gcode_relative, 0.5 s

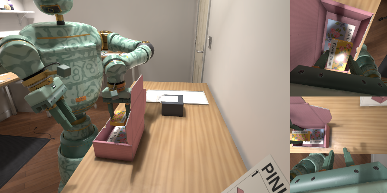R 584 -196 211, 24 30 -92, 78 -62 0, 30. L 502 24 105, 1 1 -100, -78 -62 -2, 57. Base. Camera 1058 -317 474, -69 60 -40, 66 75 -3

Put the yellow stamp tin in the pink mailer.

T2 G91 G1 X14.7 Y-13.6 Z-2.6 A0.0 B-0.2 C-0.3 S53.6
